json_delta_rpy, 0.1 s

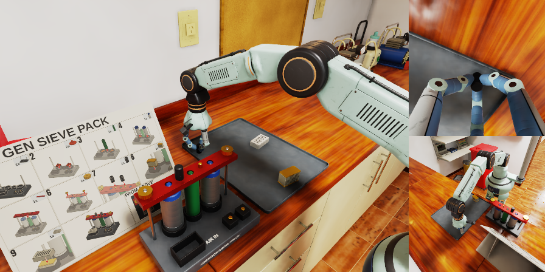R 667 58 33, 0 0 -100, 99 -17 0, 12, tips 0 -14 145, 12 7 145, -12 8 145. Base. Camera 98 545 570, 62 -56 -55, -68 -73 -2

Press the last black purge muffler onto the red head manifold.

{}
